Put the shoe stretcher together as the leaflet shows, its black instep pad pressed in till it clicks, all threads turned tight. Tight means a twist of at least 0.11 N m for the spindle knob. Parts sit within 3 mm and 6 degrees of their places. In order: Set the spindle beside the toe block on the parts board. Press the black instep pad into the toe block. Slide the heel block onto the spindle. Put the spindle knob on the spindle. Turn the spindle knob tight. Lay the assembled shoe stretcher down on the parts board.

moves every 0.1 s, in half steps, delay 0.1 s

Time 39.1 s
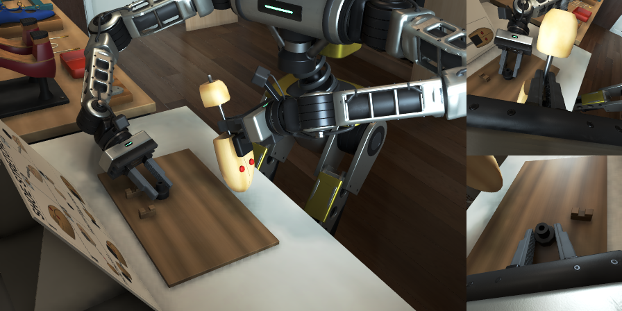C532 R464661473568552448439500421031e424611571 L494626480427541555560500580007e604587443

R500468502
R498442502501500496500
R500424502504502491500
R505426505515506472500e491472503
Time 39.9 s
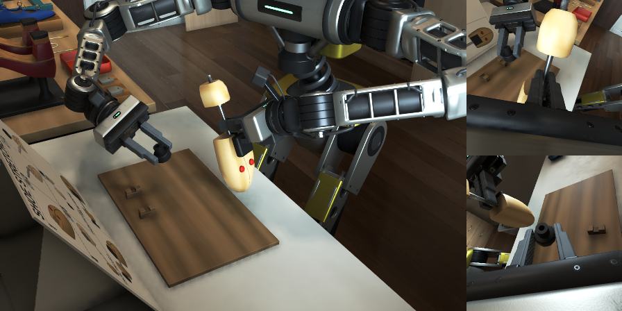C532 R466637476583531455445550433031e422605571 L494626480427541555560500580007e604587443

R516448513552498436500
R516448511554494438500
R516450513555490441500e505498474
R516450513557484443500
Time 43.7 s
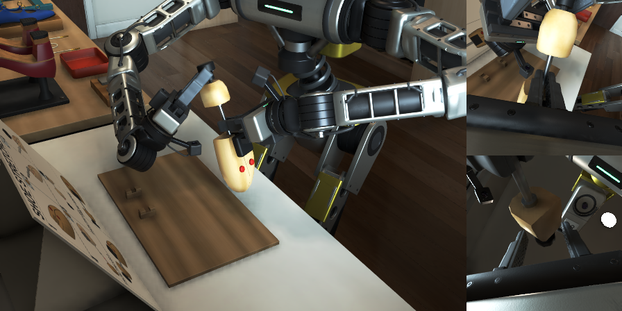C532 R488599486566427519500525597055e439613541 L494626480427541555560501580007e604587443

R500500500499500504500
R500500500500504514500
R502500500500508533500
R502500500501514553500
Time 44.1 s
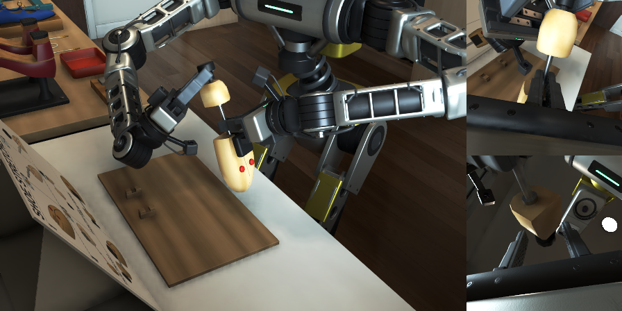C532 R489599485575436517499525597055e436609543 L494626480427541555560501580007e604587443

R502502500500518569500e448404540
R502502500499520575500
R500502500498520577500
R500502500500520577500
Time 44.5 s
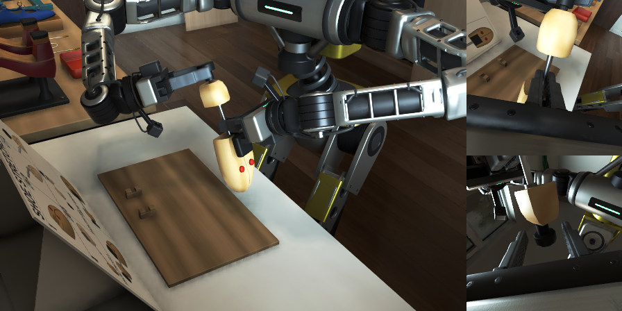C532 R489600485599486504500525597055e426587552 L494626480427541555560500580007e604587443

R500504500500520577500
R498504500500520577500e509378540
R496502499500520577500
R496500499499520575500
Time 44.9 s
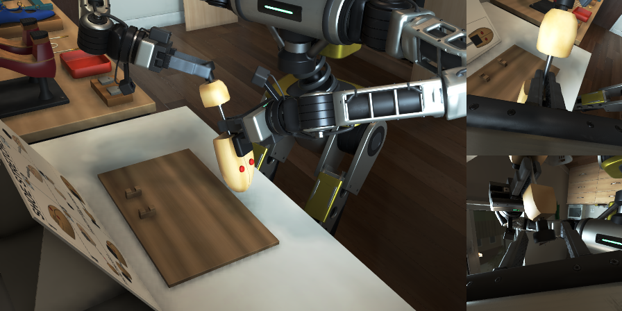C532 R488601485589544489500525597055e427561561 L494626480427541555560500580007e604587443

R498500500499520575500
R496500499500518577500
R496498501493506574500e594388507
R496498501482482568500
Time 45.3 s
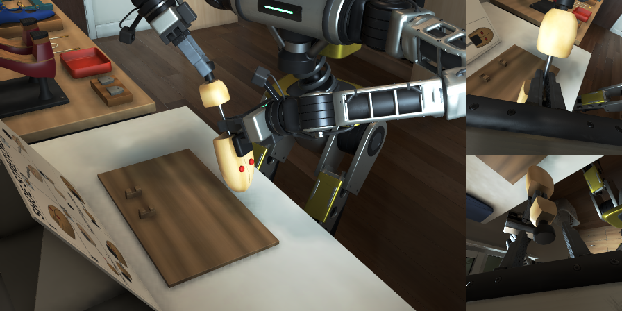C532 R488601485550584478496527596055e444535565 L494626480427540555560500580007e604587443

R496498499472452556490
R498500500467424539500
R500500500466410529500
R500500500467404527500
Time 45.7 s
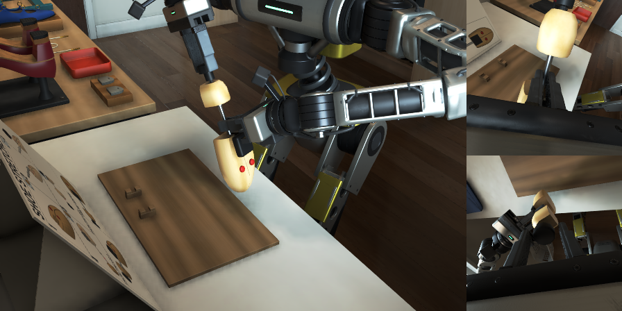C532 R487601485531592476441539571045e446532565 L494626480427541555560500580007e604587443

R500500500467404527500 L500498500
R500500500467404525500e470530495
R500500502469402525500
R500500500467402525500
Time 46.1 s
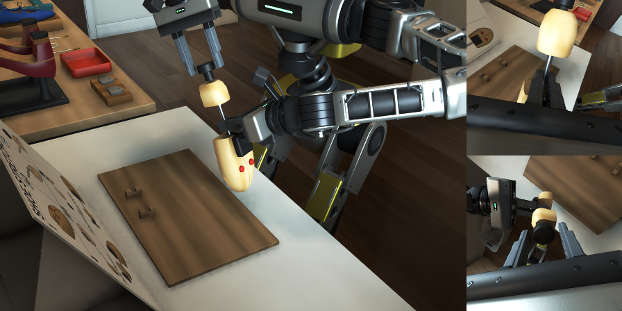C532 R487601485531592476407534510045e441538564 L494626480427541555560501580007e604587443

R500500500467404525500
R500500500467404525500e481530493
R502500500467402525500
R502500500467402527500
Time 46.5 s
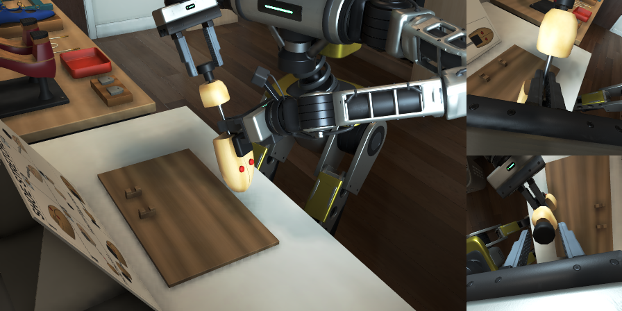C532 R487601485531592476429506430045e434547561 L494626480427541555560500580007e604587443

R500500500467404527500
R500500500467404525500e487526494
R500500500467402525500
R500500500467402525500
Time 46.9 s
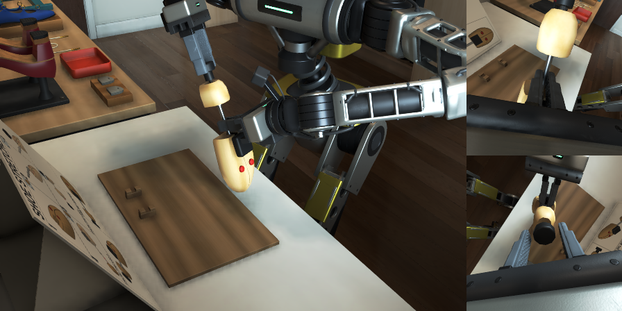C532 R487601485531592476487479403045e432552560 L494626480427541555560500580007e604587443

R500500500467404525500
R500500500467404527500e493522493
R500500502467404527500
R502500500467404525500
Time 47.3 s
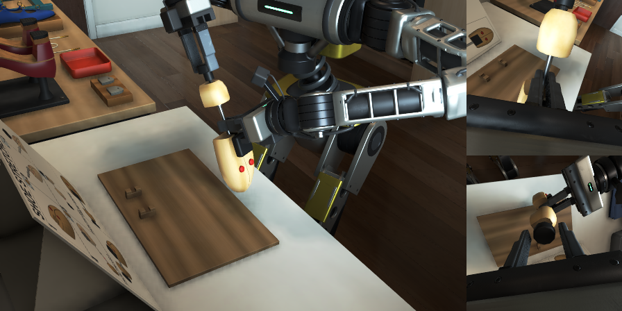C532 R487601485531592475566460437045e429560558 L494626480427541555560500580007e604587443

R500500500474422520500
R500500500483450513500e499506496
R502500500490474508500
R502500500497490504500
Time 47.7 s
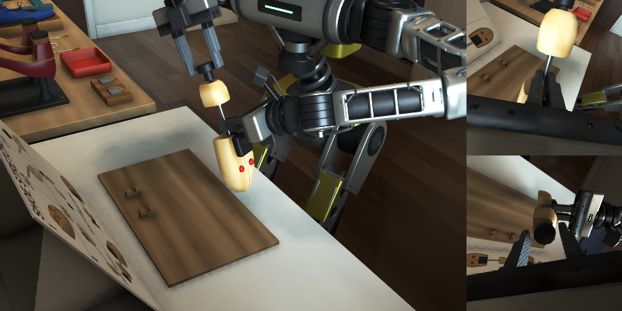C532 R487601485531592475590463476045e428563556 L494626480427541555560501580007e604587443

R500500500500498500500
hold
hold
hold
hold
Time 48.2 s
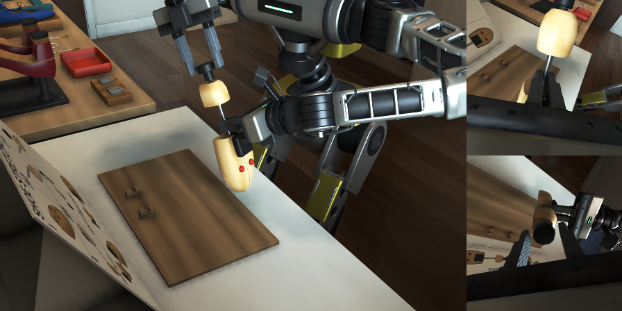C532 R487601485531592476590463477045e428563556 L494626480427541555560500580007e604587443

hold
R498498500498498500500
hold
R500500500500500500460
R502500500500500500460
R502500500500500500460
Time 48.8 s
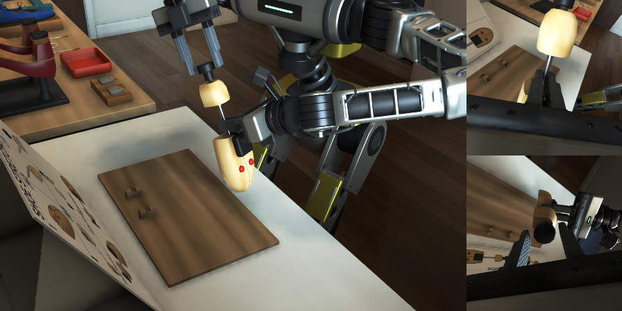C532 R487600485532592475590463478033e428563557 L494626480427541555560500580007e604587443

R500500502500500500490
R500500500502504498490
R500500500510528492490 L500498500500498500500
R500500500519556485500
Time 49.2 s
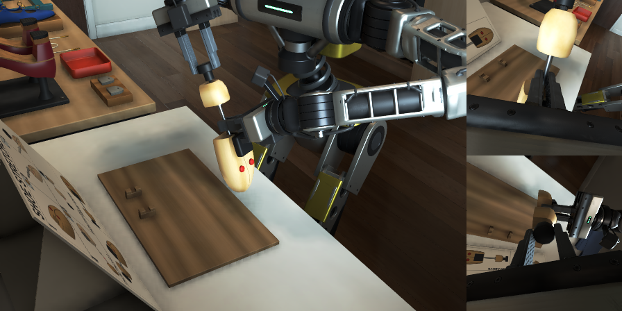C532 R487600485532592475589462473031e428563557 L494626480427541555560500580007e604587443

R500500502528580479500
R500500500533596475500e508472510
R500500500535604474500
R502500500536604472500
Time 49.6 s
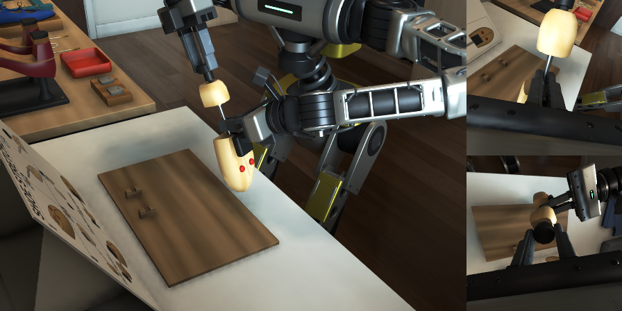C532 R487600485532592475546462420031e430557559 L494626480426541554560501580007e604587443

R500500500536604472500e512468510
R500500500536606472500
R502500500536606472500
R500500500536604472500e517466509
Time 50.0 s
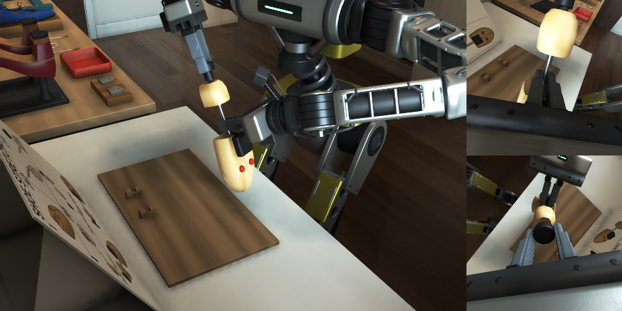C532 R487600485532592476466487407031e432551561 L494626480426541554560501580007e604587443

R500500500536604472500
R500500500536606472500
R500500500535606474500 L500500500
R500500498535604474500e529460509
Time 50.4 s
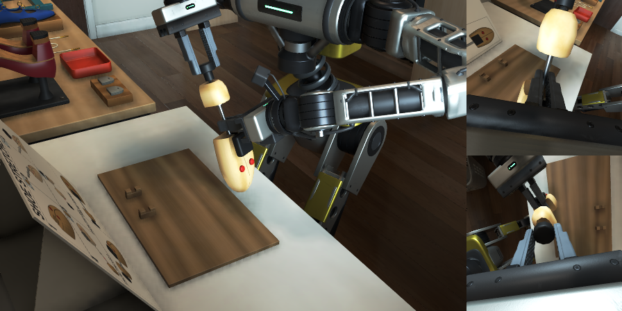C532 R487601485532592476414517452031e435545562 L494626480426541554560501580007e604587443

R500500498536604472500
R500498500536606472500
R500498500535606474500
R500500500535604474500e540460505
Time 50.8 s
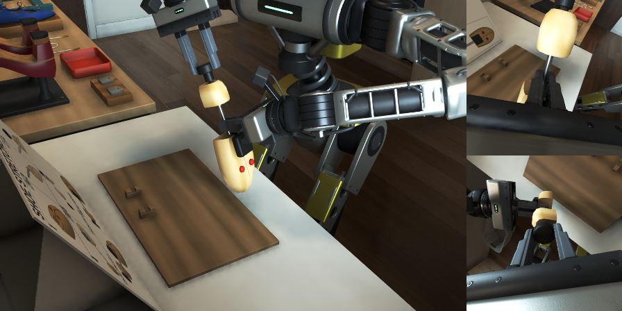C532 R487601485532592476419540544031e443535564 L494626480426541554559500580007e604587443

R500500500536604472500
R500500500536604472500
R500500500535604474500e534474502
R500498500537604474500e518486501
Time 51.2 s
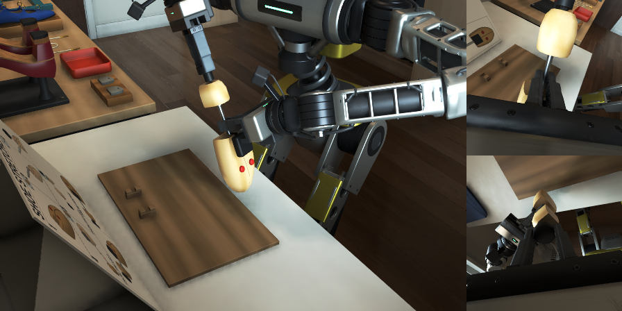C532 R487601485532592475486530594031e451528565 L494626480427541554560500580007e604587443

R500500500536606472500e504496499
R498500500536602472500e502498500
R500500500531588477500e510494500
R500500500524568482500
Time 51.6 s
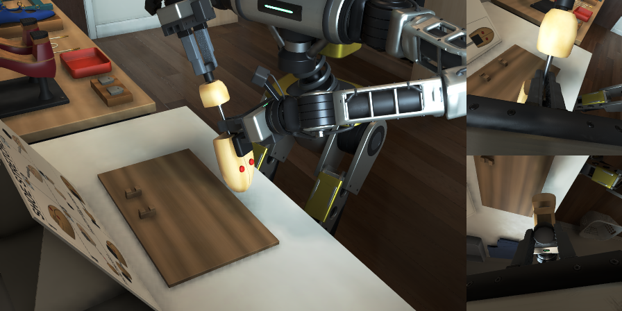C532 R487601485532592476561500579031e453527565 L494626480427541554559500580007e604587443

R500500500512538490500
hold
R500498500500502500500
hold
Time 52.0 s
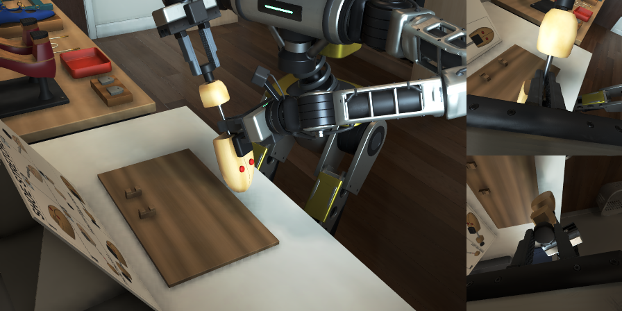C532 R487601485532592475578489562031e455526565 L494626480427541554560501580007e604587443

R500500500500500500514
hold
hold
hold
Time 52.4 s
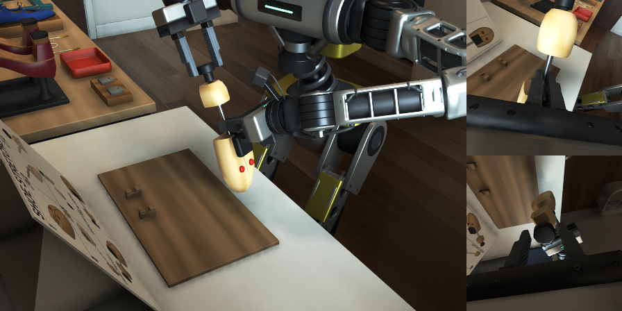C532 R487601485532592476578489561045e455526565 L494626480427541554560500580007e604587443

R500500502498494502500
R500500502486460512500
R502500500474424522500
R500500500467406525500
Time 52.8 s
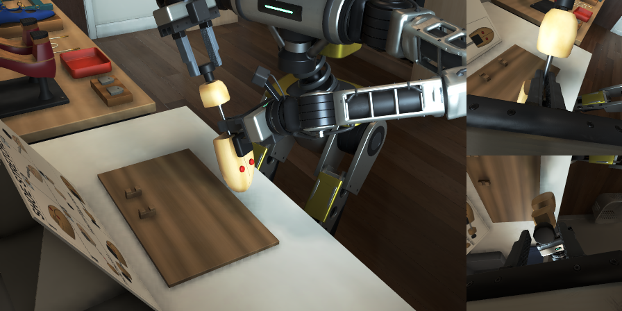C532 R487601485531592475564499577045e453527565 L494626480426541554560500580007e604587443

R500500500465398526500
R500500500464394528500
R500500500464394530500
R500500500463394528500
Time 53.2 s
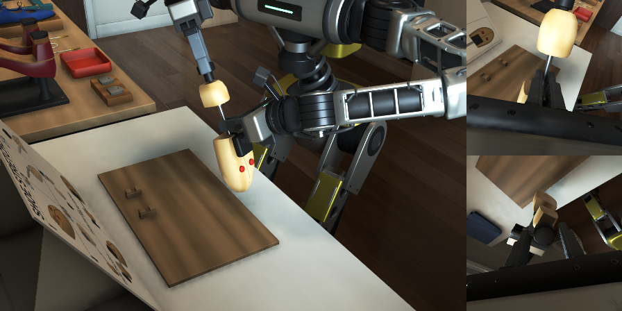C532 R487601485531592476478532592045e442537564 L494626480426541554560500580007e604587443

R500500500463394528500e472532495
R500500500463394528500
R502500500464394528500
R500500500464396528500
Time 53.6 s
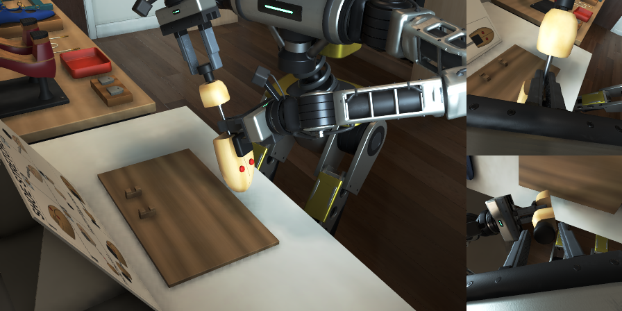C532 R487601485532592476414539534045e436545562 L494626480426541554560501580007e604587443

R500500500463396528500
R500500502462394530500e483530493
R500500500464394530500
R500500500464394528500
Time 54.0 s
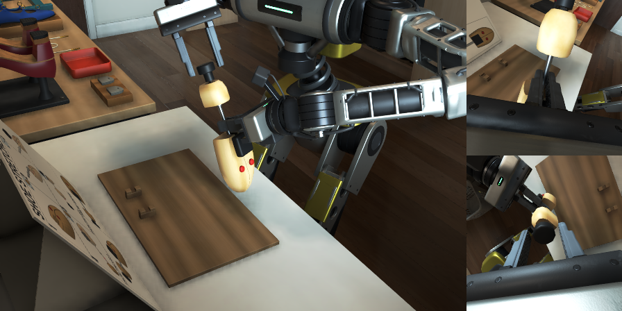C532 R487601485531592475410520461045e432550561 L494626480426541554560501580007e604587443

R500500500464394528500
R500500500464394528500e491526492
R502500500464394528500
R502500500463394528500
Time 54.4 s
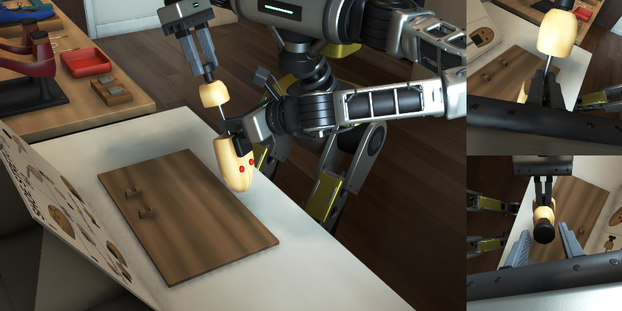C532 R487601485531592475466486407045e430557559 L494626480426541554560500580007e604587443

R500500500463392528500
R500500500464394528500e496520491
R500500500464394530500
R500500500462394530500
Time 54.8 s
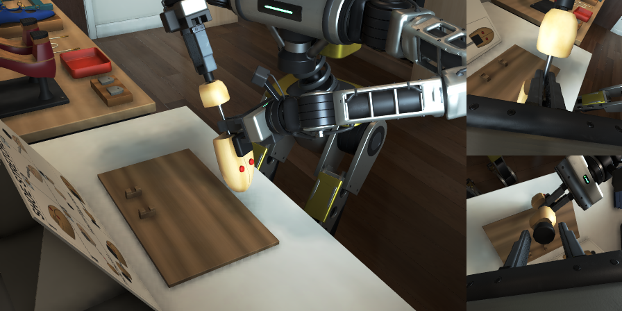C532 R487601485531592475557461428045e428564556 L494626480426541554560501580007e604587443

R500500500464394528500
R500500500467400527500
R502500500469412523500e499514494
R500500502481446515500
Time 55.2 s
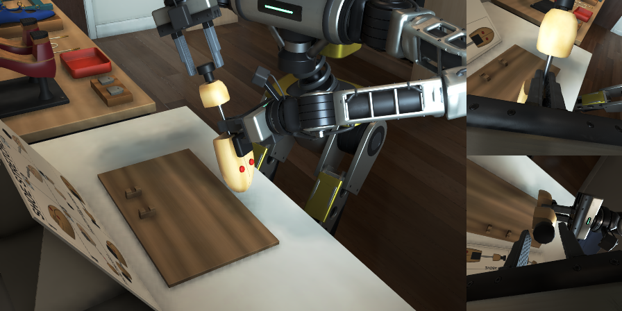C532 R487601485532592475593465489045e427569554 L494626480426541554560500580007e604587443

R500500500493482505460
R500500500500498502460
R500500500500500500466
hold
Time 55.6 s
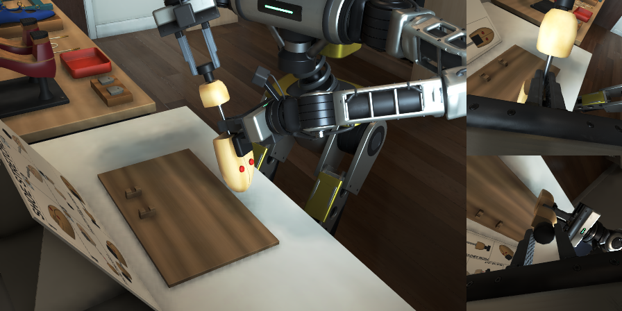C532 R487601485532592475595469506032e427570554 L494626480426541554559501580007e604587443

R500500500502504498500
R500500500509526494500
R500500500519554487500
R500500500526578478500
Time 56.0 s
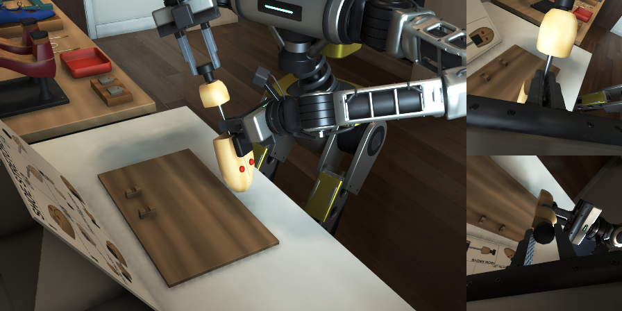C532 R487601485532592475592464484032e427569554 L494626480426541554560500580007e604587443

R500500500533594475500
R500500500535600474500e504472511
R502500500536602472500
R500500500534604471500
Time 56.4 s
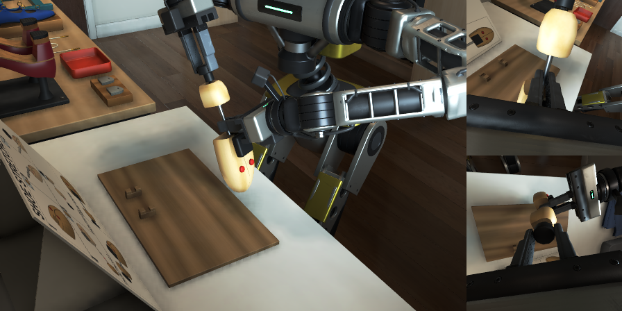C532 R487601485532592476546463420032e428564556 L494626480427541554560500580007e604587443

R500500500533604473500
R500500500536602472500e506472511
R500500500536602472500
R500498500533602473500
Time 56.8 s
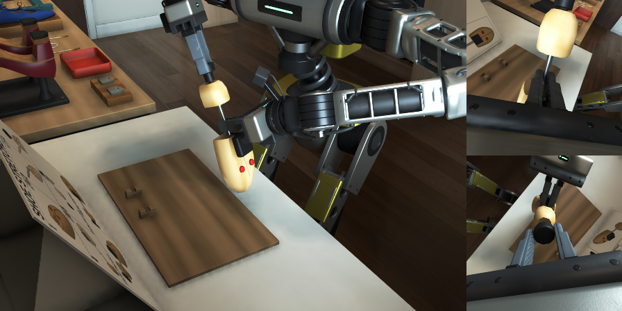C532 R487601485532592476468487406032e429558558 L494626480427541554559500580007e604587443

R502500500533602473500
R500500500533604473500e512468510
R500500500535604474500
R500500500535602474500
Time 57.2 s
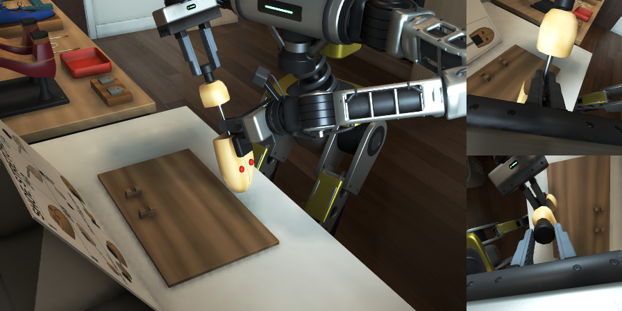C532 R487601485532592476411519458032e432552560 L494626480426541554560501580007e604587443

R500500498533602473500e518464511
R500500500533602473500
R500500500535604474500
R500500500535604474500
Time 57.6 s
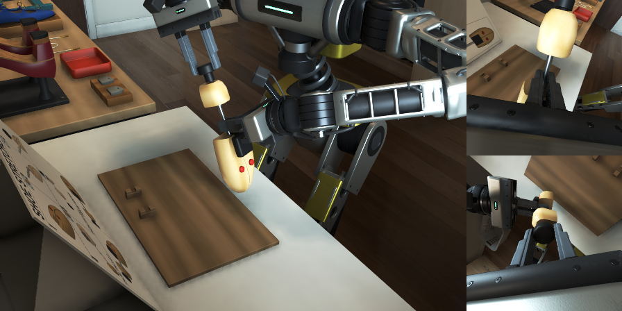C532 R487601485532592476416539538032e436545562 L494626480426541554560501580007e604587443

R500500500535602474500
R500500500535602474500e531460508
R500500500535602474500
R500500500535602474500
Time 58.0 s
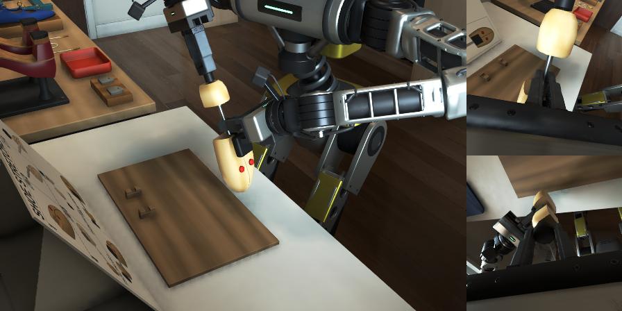C532 R487601485532592476479532592032e442537564 L494626480426541554560500580007e604587443

R500500500535602474500
R500500500535602474500
R500500500533600473500
R500500500529586477500
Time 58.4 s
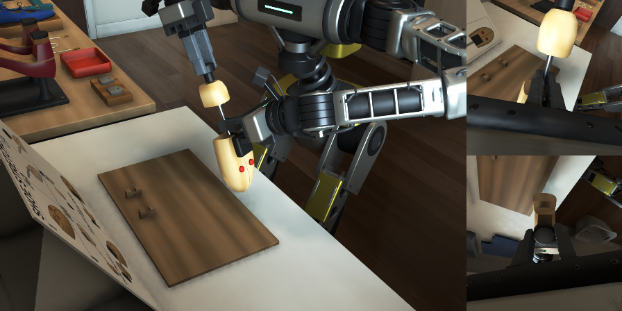C532 R487601485532592475555503583032e450530565 L494626480427541554560501580007e604587443

R500500500523566484500
R500500500514536490500
R500500500
R500500500500502500500
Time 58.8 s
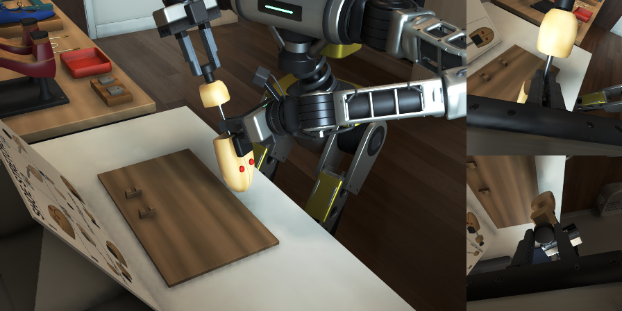C532 R487601485532592476578489562032e454527565 L494626480426541554559500580007e604587443

hold
hold
R500500500500498500514
hold
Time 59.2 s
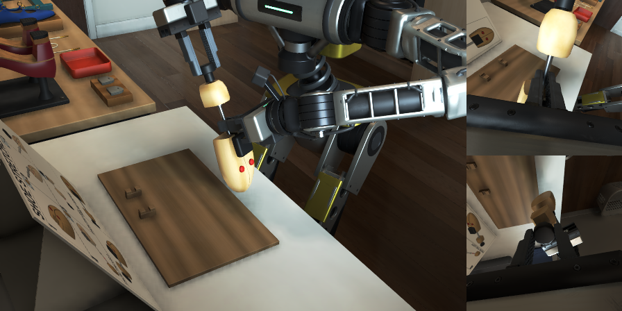C532 R487601485532592476578489562044e454527565 L494626480426541554560500580007e604587443

hold
hold
R500500502498494502500
R500500502486462512500
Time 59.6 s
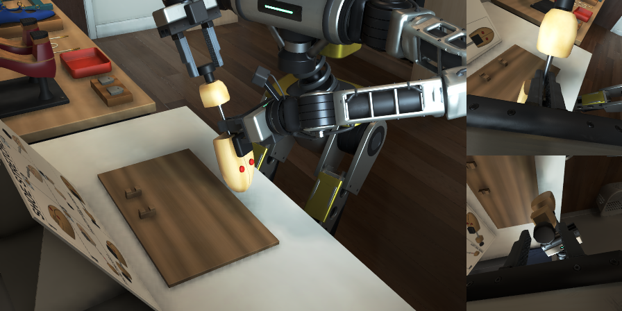C532 R487601485532592476577490564046e453527565 L494626480426541554560500580007e604587443

R500500500474426520500
R500500500467404525500
R500500500464396528500
R500500500464396528500e466530496
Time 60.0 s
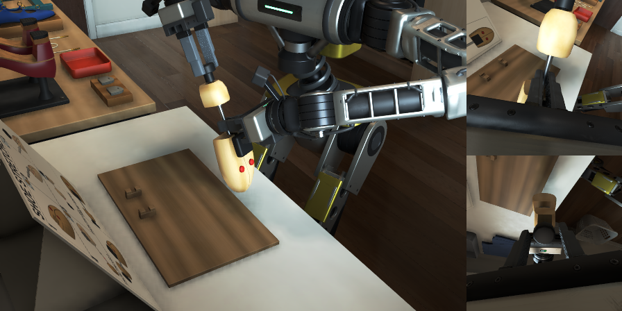C532 R487601485532592476519519596046e445533564 L494626480426541554560501580007e604587443

R500500500463396528500
R500500500463394528500
R500500500464394528500
R500500498464396528500
